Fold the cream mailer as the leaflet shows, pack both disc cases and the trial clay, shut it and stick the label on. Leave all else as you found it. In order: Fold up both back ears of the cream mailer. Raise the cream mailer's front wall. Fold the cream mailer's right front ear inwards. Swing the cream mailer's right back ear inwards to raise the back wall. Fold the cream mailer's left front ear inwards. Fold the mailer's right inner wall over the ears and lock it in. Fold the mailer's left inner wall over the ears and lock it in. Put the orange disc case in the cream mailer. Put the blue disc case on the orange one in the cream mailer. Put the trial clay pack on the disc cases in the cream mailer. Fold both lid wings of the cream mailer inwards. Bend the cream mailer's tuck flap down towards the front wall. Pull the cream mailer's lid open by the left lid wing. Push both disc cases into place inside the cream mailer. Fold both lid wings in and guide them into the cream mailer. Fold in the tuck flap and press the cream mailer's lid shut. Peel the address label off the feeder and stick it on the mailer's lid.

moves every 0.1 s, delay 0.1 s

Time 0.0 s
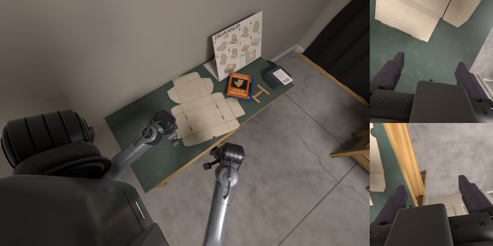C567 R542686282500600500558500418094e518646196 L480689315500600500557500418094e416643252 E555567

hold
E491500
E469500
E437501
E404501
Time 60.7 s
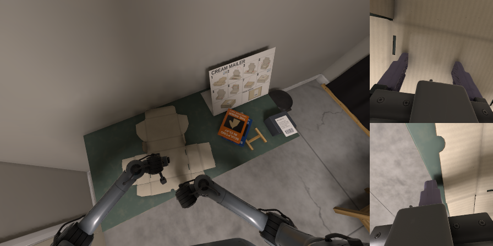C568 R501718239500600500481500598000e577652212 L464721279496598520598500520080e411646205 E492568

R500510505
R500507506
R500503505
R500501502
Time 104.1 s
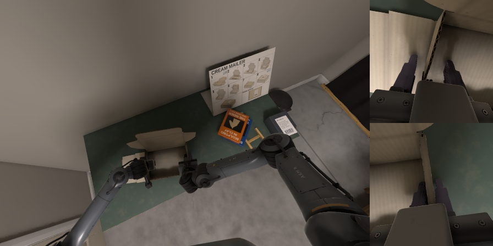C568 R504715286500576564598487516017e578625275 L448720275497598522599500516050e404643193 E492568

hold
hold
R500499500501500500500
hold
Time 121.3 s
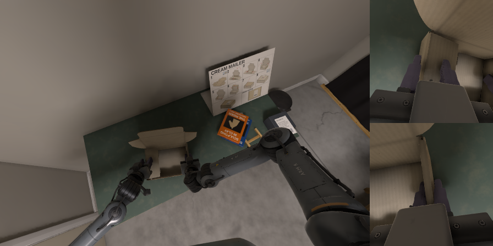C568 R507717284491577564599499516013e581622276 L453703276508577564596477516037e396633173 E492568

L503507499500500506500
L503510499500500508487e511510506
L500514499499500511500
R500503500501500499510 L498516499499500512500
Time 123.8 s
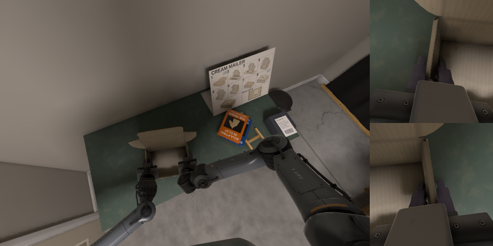C568 R508715285506575566596478516022e580627271 L451715275476575561597518515022e413645181 E492568

R505510501500500499500 L496512500
R504511500499500502500 L498513500500499499500
R503510500499501505500 L500511500500500496500
R502510500499500505507 L501511500501500495506
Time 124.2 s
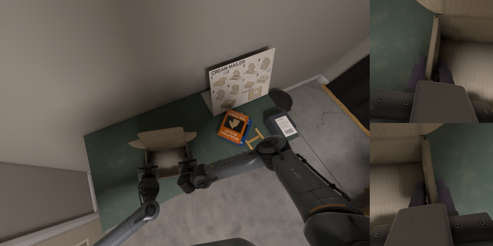C568 R508717285505575566597480516023e579627271 L450716275473575560596522516023e415646182 E492568

R502511500500499505500 L501511500502500494500
R501512501502499504500 L501513501503501495500
R502514501502499503500 L500515501
R503515501 L500517501
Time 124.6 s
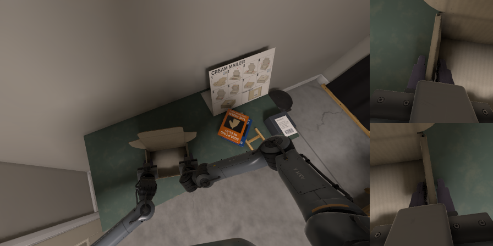C568 R508718284500578563598487516022e582627271 L451717275479578559598513517023e413644180 E492568

R503516502 L499518501e499501503
L499518501
hold
hold
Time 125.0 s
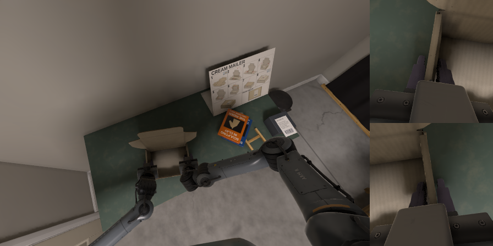C568 R508719284499579561598489516022e583627270 L451718275480579558598512517024e412644181 E492568

R503511503506499500510 L498512501505501502510
R502508503506499501500 L498507501505501502505
R502503502505499503500 L497501501505501503500
R500499502505499504500 L496496501504502505506
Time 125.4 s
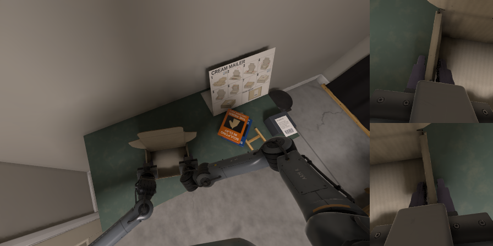C568 R508718284498579561598490516026e583627271 L451718275480579558598512517024e412644181 E492568

R500497502505499505500 L495493501504502508500
R499495501503499506491 L495494501503501509500
R498496501502499506500 L496495501501500509500
R497497501501499505500 L497497500500500508500
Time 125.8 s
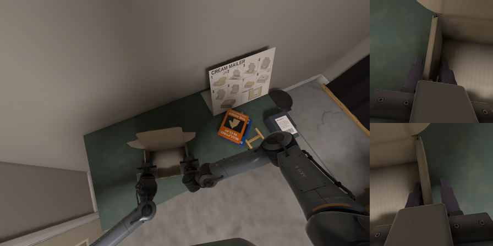C568 R504716286493577563599497515032e579622277 L446715278473575560596522515030e411645186 E492568

hold
hold
hold
L499500500500500501488
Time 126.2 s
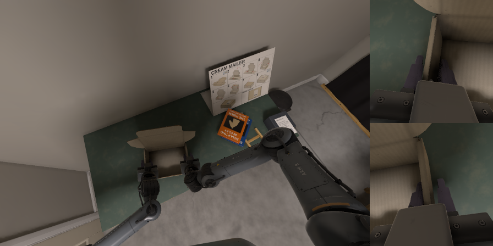C568 R507715284490577563599500516023e582621276 L449715275469574560595527515030e416646184 E492568

hold
hold
R500501500
hold
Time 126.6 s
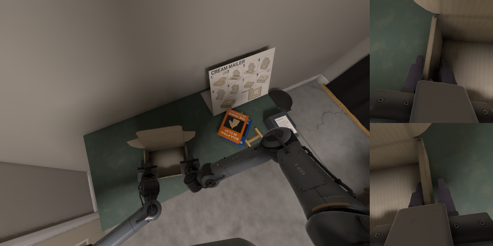C568 R507715284490577563599500516023e581621276 L449714275469574560595528515030e416646184 E492568

hold
L499502500
L499502500500499501493
L499501500500499501504
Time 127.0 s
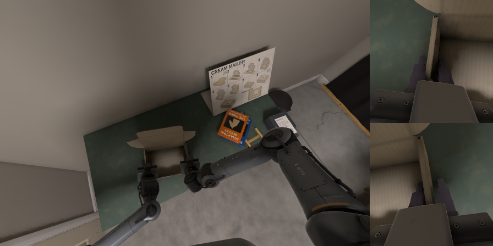C568 R507716284490577563599500516023e581621276 L449714275470574560595526515022e415646183 E492568

hold
hold
hold
L499502500500500502505
L499504500
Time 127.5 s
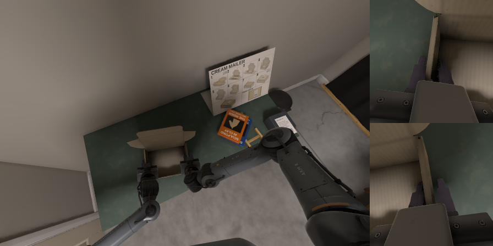C568 R507716284490577563599500516023e581621276 L449714275470574560595526516022e415646183 E492568

L499506500
L499507500
L500507500
L500507500499499503500
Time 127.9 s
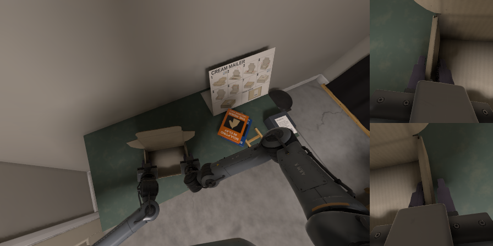C568 R507716284490577563599500516023e581621276 L449716275471574561596525515023e415646183 E492568

hold
hold
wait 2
R502500500
hold
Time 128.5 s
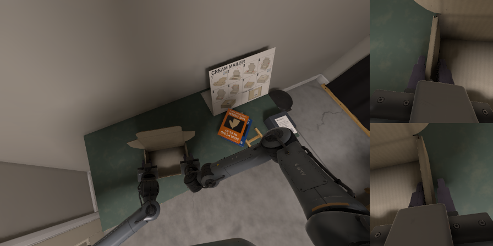C568 R507716284490577563599500516023e581621276 L449716275470574560595526516023e416646183 E492568

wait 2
L500507500499500503508
hold
L500508500
L500510500
L500513500
L500516500
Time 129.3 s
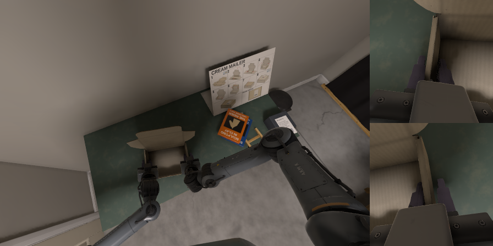C568 R507716284490577563599500516023e582621276 L449716275470574561595526516023e416646183 E492568

L500518500
L500519500
L500518500501501502504
hold
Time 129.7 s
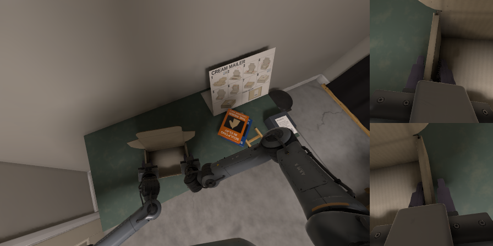C568 R507716284490577563599500516023e581621276 L448717275469575559595527516026e417646183 E492568

R502499500 L501515501502501502500
hold
hold
hold
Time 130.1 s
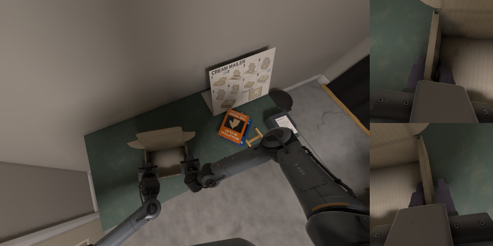C568 R507716284490577563599500516023e582621276 L448718275469576558595526516026e417646183 E492568

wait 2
L501512502503501499510
R502500500500500500505 L502509502504501495500
R501499500 L503505502505502492500e484493494
L503501502505502490504
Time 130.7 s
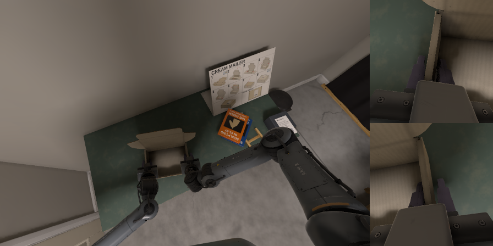C568 R507715285489577564599500516023e582621276 L449718275476577559597518517023e413645182 E492568

R499498499 L503497501505501490500
R498498499 L503494501505501490500
L502493501503501492500
R499499500 L502493501502501495500
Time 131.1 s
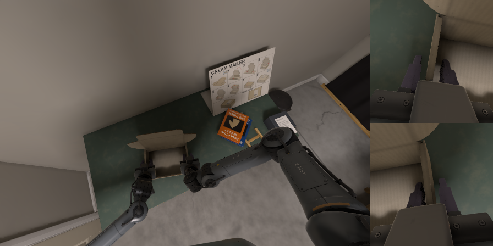C568 R503715286490577563599500516028e578621278 L447715278487577562599503516028e403641181 E492568

R500499500
L501500500501500499500
hold
L500500500
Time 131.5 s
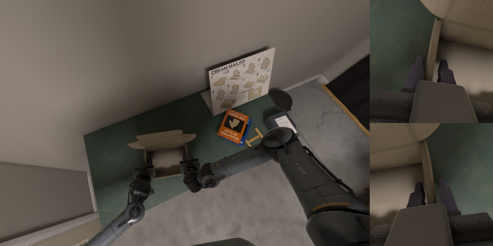C568 R506714284490577563599500516028e582621276 L451714275489577563599501517028e406640177 E492568

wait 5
R499501500
hold
hold
hold
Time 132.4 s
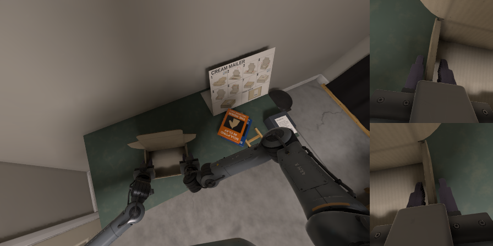C568 R506714284490577563599500516028e582621276 L451714275489577563599501516028e406640177 E492568

R501492496499500500500 L500492497498500499500
R501482492497500500500 L501482493497500499500
R502475489496500499500 L501475489496500500500
R503472488496500499500 L502472487496500500500
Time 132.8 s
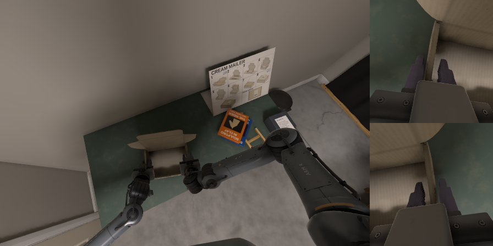C568 R507707281490579560599500516028e587621275 L451707273490579560599500516028e404638176 E492568

R502474489496500499500 L502474489496500499500
R501480492497500499500 L501480492497500499500
R501489496 L500489496498500500500e495497502
hold
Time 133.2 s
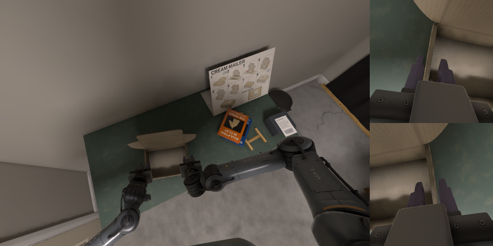C568 R507699277491582557599500516028e595624270 L452698269491582556599500516028e401636175 E492568

L500500501
hold
B499501499
R499500500 B494507492
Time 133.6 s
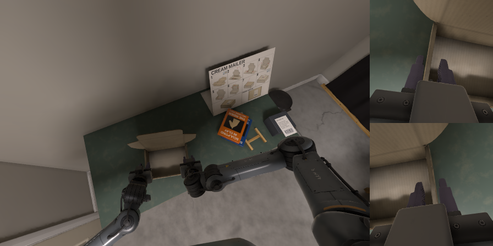C568 R507699278491582557599500516028e595624270 L452699269491582556599500516028e401636175 E492568

B486518479
B477530465
B470538456
B467542451
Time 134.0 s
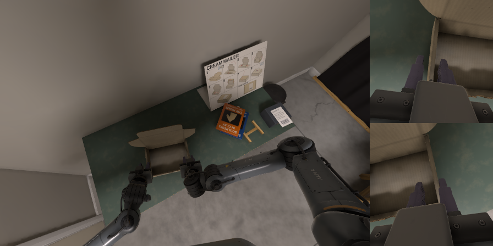C568 R505698279492582557599500514028e593623273 L450698271492582557599500514028e399636179 E492568

L500500499 B468542452
B472537458
B479527469
B488514483
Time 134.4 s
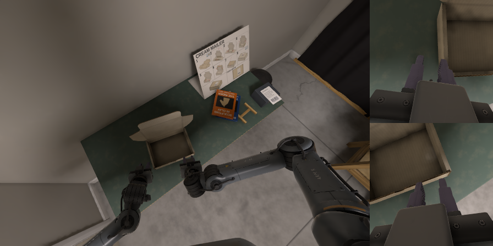C568 R504696278492582557599500513028e592621268 L449696271492582557599501513028e395634179 E492568

hold
hold
hold
hold
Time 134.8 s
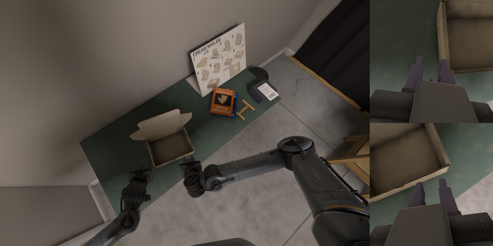C568 R507697278491582557599500516028e594622271 L451697269491582556599500516028e400635175 E492568

hold
hold
R501498505499496498540
R503496510498491496540
R505494514497487494540
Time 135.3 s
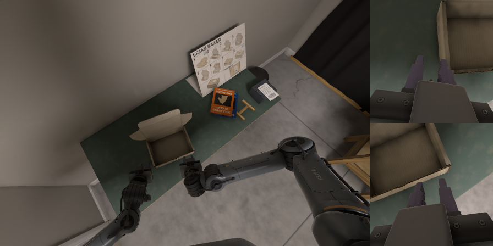C568 R507696279490582556598498521028e597623267 L451697269491582556599500516028e400635175 E492568

R505492517496484494540
R506492518496483494540
R507492519497483495534e511514471
R507491522497483496500e504512478
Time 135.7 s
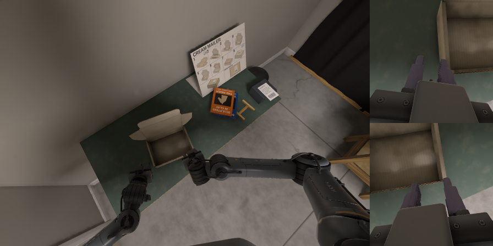C568 R509693286486586549591492541050e604628256 L451697269491582556599500516028e400635175 E492568

R507490523496482496500e498510486
R507491522496482497500e496504497
R508492522496482498500
R509491522497482498500
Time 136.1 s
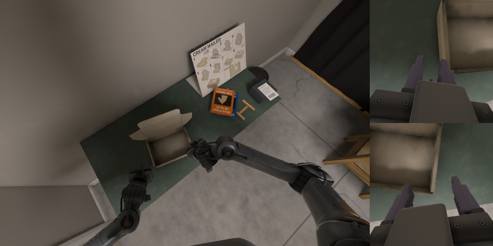C568 R512689296477590538573490567070e605631251 L451697269491582556599500516028e400635175 E492568

R508491523497482498500
R508491524497482499500
R509491525498482500500
R510492525500482500500
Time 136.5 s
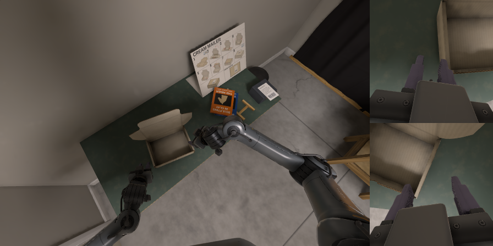C568 R516686305471592528554492584070e605627257 L451697269490582556599500516028e400635175 E492568

R509493525501482500500
R510493527502482500500
R512494528503483501500
R513496529506484501500
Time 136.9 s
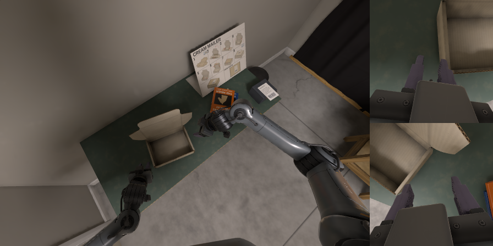C568 R520682317464591519529491595070e607621263 L451697269490582556599500516028e400635175 E492568

R512498529510485501500
R512501528513488500500
R513504527515492499500
R512507523517496499500
